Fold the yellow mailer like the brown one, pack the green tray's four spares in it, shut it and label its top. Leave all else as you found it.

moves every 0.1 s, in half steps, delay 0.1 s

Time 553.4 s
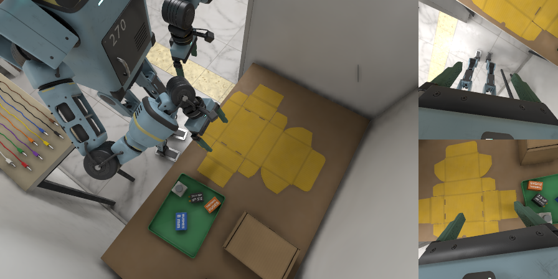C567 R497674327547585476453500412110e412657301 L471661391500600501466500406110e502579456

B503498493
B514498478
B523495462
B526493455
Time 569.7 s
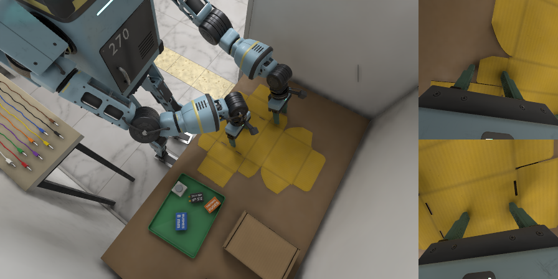C567 R523717346515598490442500419089e441659333 L569717368524594474441493420059e499652430

hold
R498526500 L494508487500500500500
L487504478498500500500
L487500478
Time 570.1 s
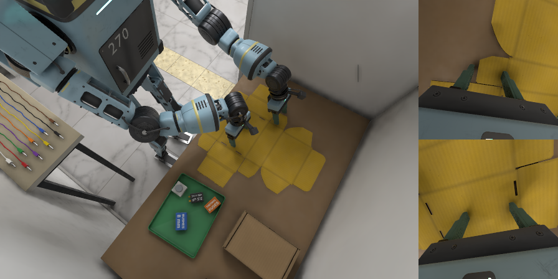C567 R523717346514598490442500419089e441660333 L568718367525594475441495419060e498653430

L493492483497500504500
L494472485
L495456483
L501486494495502503500
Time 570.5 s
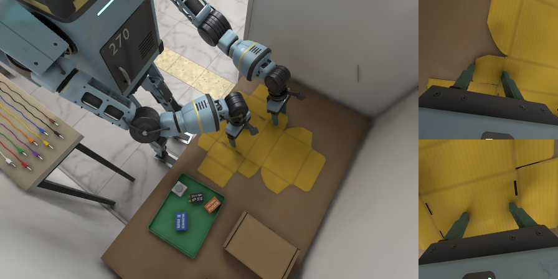C567 R523717346514598490442500419090e441660333 L567713366525594476441495419060e498653430

L509528505
L506532501
L500506490
L494480485495500503500
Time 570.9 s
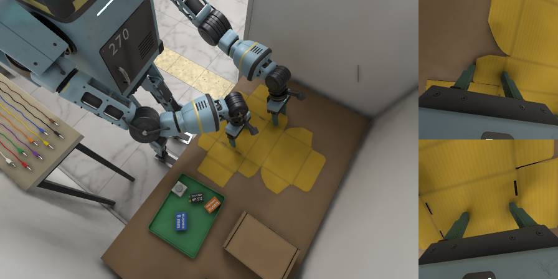C567 R523717346514598490442500419090e441660333 L568717366524594475441493420060e498653430

L493464483493502505500
L487456478489504508500
L482456471482504513488
L474462460477506517500
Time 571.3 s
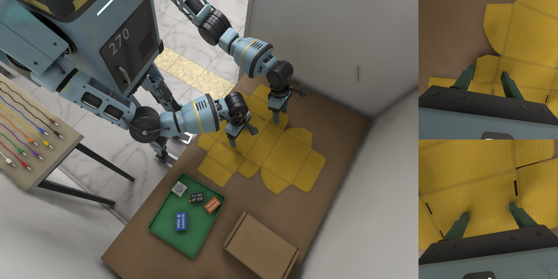C567 R523717346514598490441500419090e441660333 L566708364519593468441485421057e498653431

L465474448477506519474
L464492446479504515500
L465508448484504510490
L468528455489502506500
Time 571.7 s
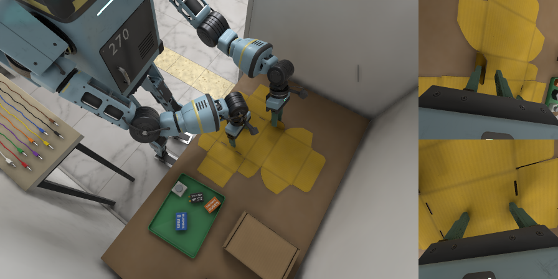C567 R523717346514598490441500419090e441660333 L558706353508588454440468427024e496654428

L476538460491500505500
L482546471492498499500
L491538482495498495500
L495502509503500496500
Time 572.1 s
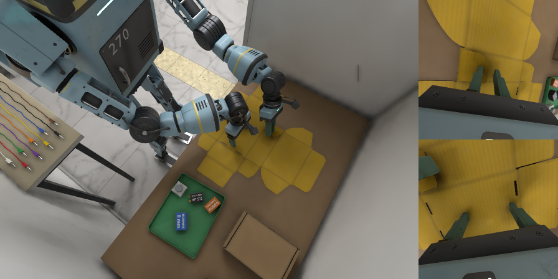C567 R523717346514598490441500419090e441660333 L553714347509586450441464428024e493655425

L497464534512500500503
L490464563517500496500e494544554
L483476582517498493510
L487492597515496492500
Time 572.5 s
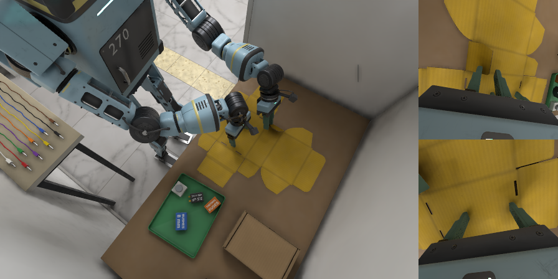C567 R523717346514598490441500419090e441660333 L550707358512590459440473425036e490664435

L505496600515496492511
L520502604516498490500
L528506606516498490510
L535512602513496494500
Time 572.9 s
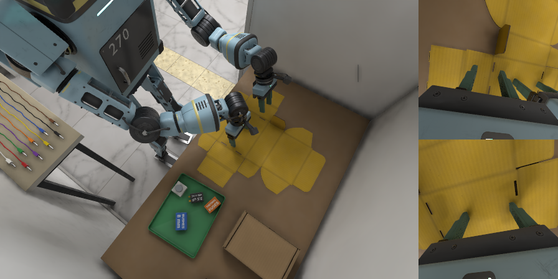C567 R523717346514598490441500419090e441660333 L553707380520593469440486421057e489670450

L540516597509498495503
L539528587507498495500
L537536573
L526528544
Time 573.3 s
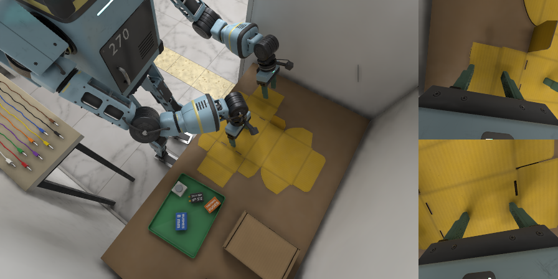C567 R523717346514598490441500419090e441660333 L560711399524594474441492420060e490672462

hold
hold
L502502498502500500500
hold
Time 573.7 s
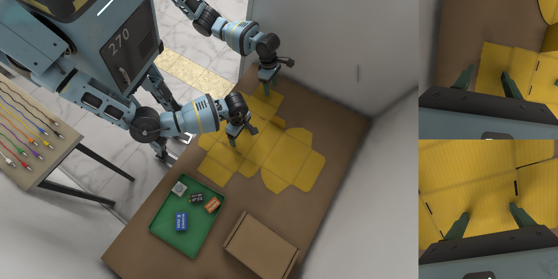C567 R523717346514598490441500419090e441660333 L561713401523594474441493420060e490672463

L502504498
L503522496
L503542492500502500500
L496536485
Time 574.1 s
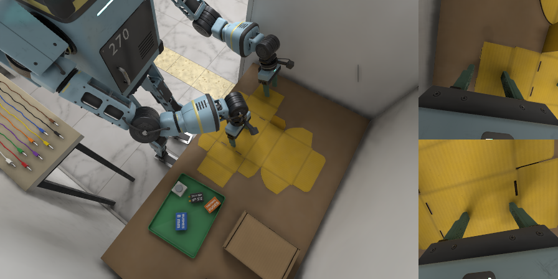C567 R523717346514598490441500419090e441660333 L561717400523594474441493420060e489672462

L489514478
L489506478
L492498485
L496478487507500497500
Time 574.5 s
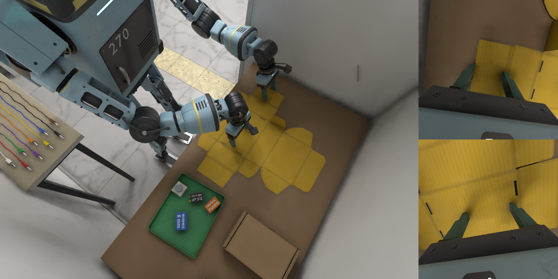C567 R523717346514598490441500419090e441660333 L560717398524594476441494420061e489672461

L493460483514498490500
L499488494502500498500
L509532507486504510500
L507538505484504512500
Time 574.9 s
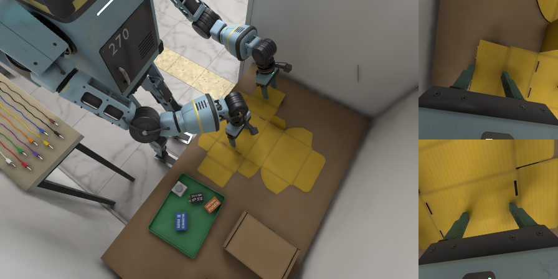C567 R523717346514598490441500419090e441660333 L560716399525594477440497420060e489672461

L499512494
L494486485502498498500
L492470485507498497497
L487460480502500500500
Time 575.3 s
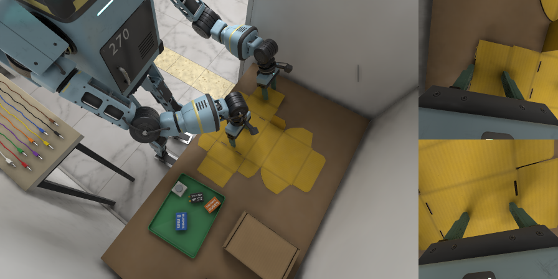C567 R523717346514598490441500419090e441660333 L560714398526594478441497419059e489672461

L480458471493504505481
L474460462489504508500
L465468450491502509480
L459488439495502505500
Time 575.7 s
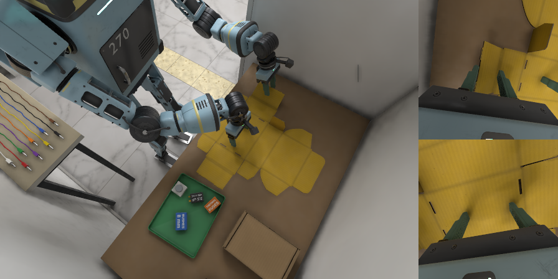C567 R523717346515598490442500419090e441660333 L556705392523594474440492420027e490671458

L460502441500500500500
L462518446
L468526455502500500487
L494518487507498493500
